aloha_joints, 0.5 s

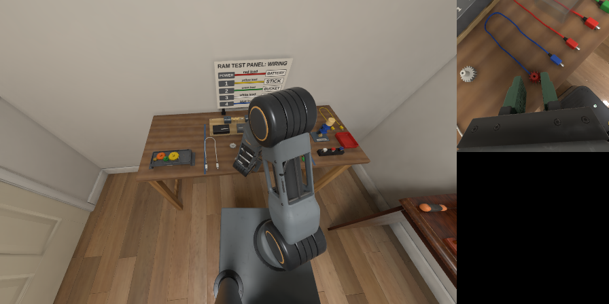R joints -22 30 140 -117 39 -11, 430 37 63, 59 -37 -72, -53 -85 -1, 27. Torso joints 467. Base. Camera 12 167 724, 58 0 -82, 1 -100 0
[-0.388, 0.527, 2.450, -2.044, 0.687, -0.196, 0.29, 0.467, 0.000, 0.000, 0.000]

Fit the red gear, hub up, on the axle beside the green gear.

[-0.324, 0.641, 2.378, -2.155, 0.700, -0.133, 0.32, 0.467, 0.000, 0.000, 0.000]
